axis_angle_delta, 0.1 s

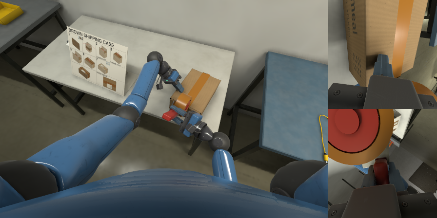R 396 -36 1006, 66 74 -16, -61 39 -70, 27. L 585 -94 908, -21 -61 -76, -53 -59 61, 0. Base. Head 0 61. Camera 92 1 1582, 48 0 -88, 0 -100 0

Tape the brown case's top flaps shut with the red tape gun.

right position: 1.3 -0.7 0.9; rotation: 0.58 0.81 -0.12 4.3; gripper: 0.0
left position: -0.2 -0.1 -1.1; rotation: 1.00 0.03 0.00 0.9
base: 0.0 0.0 0.0
head: 0.1 0.0
